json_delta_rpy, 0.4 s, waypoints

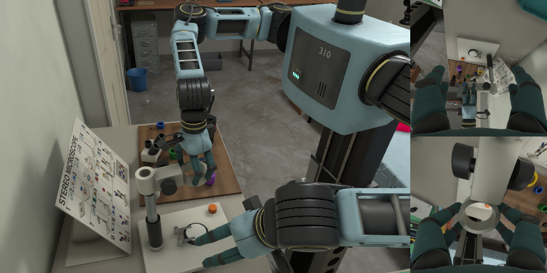R 435 16 282, -1 0 -100, 18 -98 0, 54, tips 19 -34 130, 19 36 131, -19 35 131, -19 -33 131. L 444 275 347, 6 -54 -84, 99 12 0, 112, tips 19 66 131, 19 -66 131, -19 -66 131, -19 66 131. Base. Camera 623 567 811, -29 -75 -59, -93 36 1

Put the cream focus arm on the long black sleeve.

{"right": {"position": {"x": -1.9, "y": 0.7, "z": -6.0}, "rotation": {"roll": -0.1, "pitch": -2.1, "yaw": -0.5}, "grip": 0.35, "thumb": {"thumb_x": -0.9, "thumb_y": 33.3, "thumb_z": -11.1}, "index": {"index_x": 2.0, "index_y": -52.0, "index_z": -25.0}, "middle": {"middle_x": 2.0, "middle_y": -51.0, "middle_z": -25.0}, "ring": {"ring_x": 2.0, "ring_y": 49.0, "ring_z": -24.0}}, "left": {"position": {"x": -0.2, "y": -0.3, "z": -0.3}}, "base": {"forward": -0.2, "left": -0.1, "turn_left": 0.0}}
